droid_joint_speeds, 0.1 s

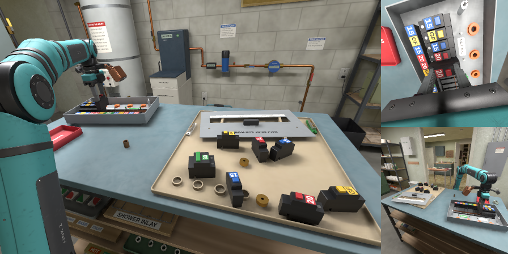R joints -52 20 70 0 90 110, 551 633 997, -1 0 -100, 84 54 -1, 44. Base. Camera 191 -280 1268, 66 57 -49, 63 -78 -6

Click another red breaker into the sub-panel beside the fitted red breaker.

[0.00, 0.00, 0.13, 0.00, -0.13, 0.00, 0.69, 0.000, 0.000, 0.00]
